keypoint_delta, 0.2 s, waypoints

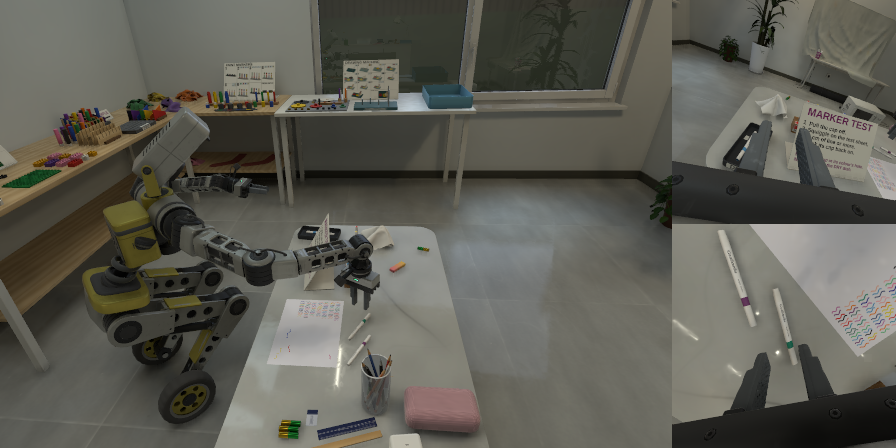R 48 813 944, 0 100 0, -82 0 57, 33. L -330 669 1523, 98 16 -8, -6 -10 -99, 28. Base. Camera 919, -2 49 87, 100 4 0

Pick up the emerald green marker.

R501538506501499500501499499 L500500500 B500500500
